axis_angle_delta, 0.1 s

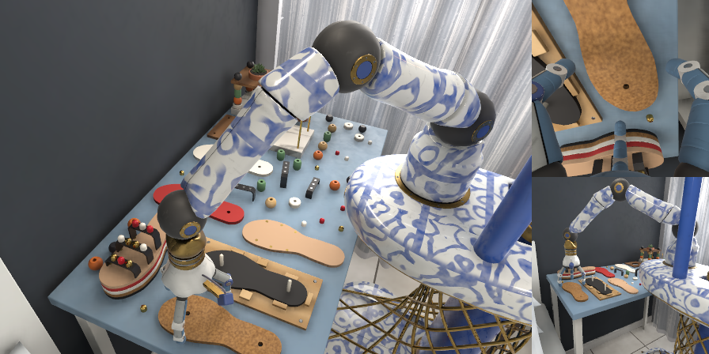R 410 427 817, 1 0 -100, 69 72 1, 116, tips 0 -66 146, 57 33 146, -57 33 146. Base. Camera 145 742 1490, 29 -70 -65, -90 -43 6

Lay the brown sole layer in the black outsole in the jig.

position: -0.3 -0.1 -1.9; gripper: 11.6; thumb: 0.0 0.0 0.0; index: 0.0 0.0 0.0; middle: 0.0 0.1 0.0
base: 0.0 0.0 0.0
